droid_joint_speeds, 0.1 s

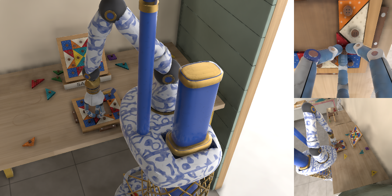R joints -69 33 -9 135 16 15 -104, 217 271 43, 0 -3 -100, -86 51 -1, 8, tips 0 -10 146, 12 7 146, -10 6 147. Torso joints 577. Base. Camera -840 502 1107, 68 -31 -67, -39 -92 4

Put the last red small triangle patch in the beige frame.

[0.04, 0.07, 0.04, -0.01, 0.01, -0.07, -0.01, 1.00, 0.000, 0.000, 0.000, 0.000, 0.000, 0.000, 0.000, 0.000, 0.000, 0.000, 0.000, 0.000, 0.00]
